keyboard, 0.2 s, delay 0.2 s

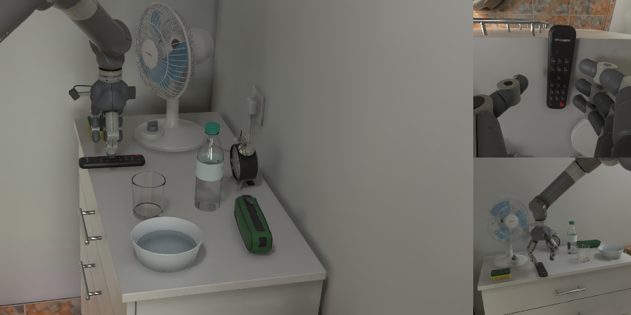R -268 892 1872, -1 100 -1, -25 1 97, 69, tips 0 -47 176, 30 45 178, 0 45 178, -30 45 178. Camera 967, 3 44 90, 100 -7 0

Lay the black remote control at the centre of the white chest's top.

> d1 f4 w2 z2
